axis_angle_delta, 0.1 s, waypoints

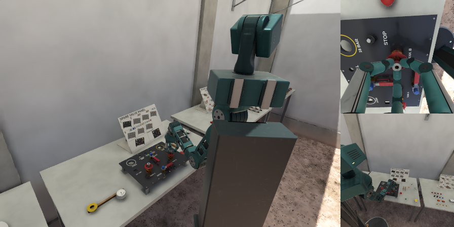R 494 212 127, 0 0 -100, -97 -23 0, 16, tips 0 -16 152, 13 8 152, -14 8 153. Base. Camera -559 230 899, 91 0 -42, 2 -100 4

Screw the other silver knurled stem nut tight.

position: 0.0 0.0 0.0; gripper: 0.1; thumb: 0.0 1.1 -0.5; index: -1.3 -0.8 -0.7; middle: 1.4 -0.9 -0.8
base: 0.0 0.0 0.0
